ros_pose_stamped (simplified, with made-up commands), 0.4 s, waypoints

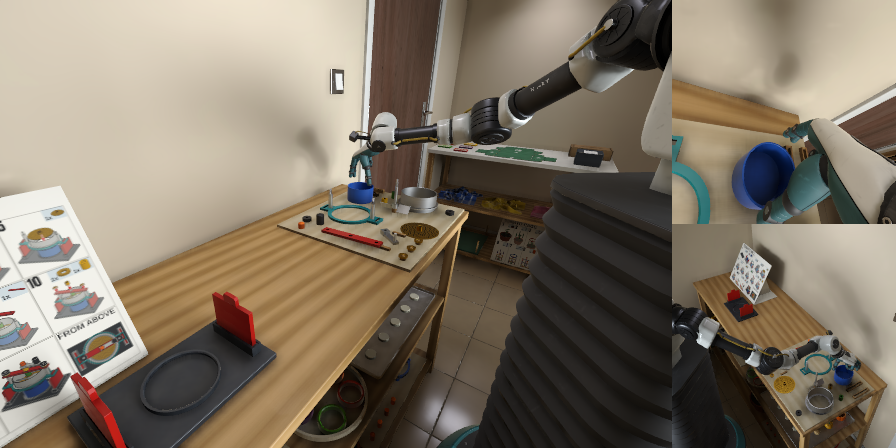R 344 -775 92, 0 -1 -100, 36 -93 0, 96, tips 15 -12 123, 24 105 124, 6 106 125, -10 40 66, -21 39 59. Base. Camera 559 349 425, -10 -90 -41, -99 11 2
pose: {position: {x: 0.3438, y: -0.7749, z: 0.0922}, orientation: {x: 0.983, y: 0.183, z: -0.002, w: 0.002}}
gripper: {position: 0.0960}
thumb: {thumb_x: 0.0152, thumb_y: -0.0122, thumb_z: 0.1228}
index: {index_x: 0.0236, index_y: 0.1055, index_z: 0.1244}
middle: {middle_x: 0.0063, middle_y: 0.1061, middle_z: 0.1250}
ring: {ring_x: -0.0096, ring_y: 0.0400, ring_z: 0.0658}
little: {little_x: -0.0210, little_y: 0.0391, little_z: 0.0592}
base: {forward: 0.0000, left: 0.0000, turn_left: 0.000}

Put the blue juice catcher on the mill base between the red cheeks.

pose: {position: {x: 0.3427, y: -0.7744, z: 0.0609}, orientation: {x: 0.983, y: 0.181, z: 0.000, w: 0.001}}
thumb: {thumb_x: 0.0153, thumb_y: -0.0123, thumb_z: 0.1228}
index: {index_x: 0.0236, index_y: 0.1056, index_z: 0.1246}
middle: {middle_x: 0.0062, middle_y: 0.1060, middle_z: 0.1247}
ring: {ring_x: -0.0098, ring_y: 0.0401, ring_z: 0.0651}
little: {little_x: -0.0216, little_y: 0.0390, little_z: 0.0594}
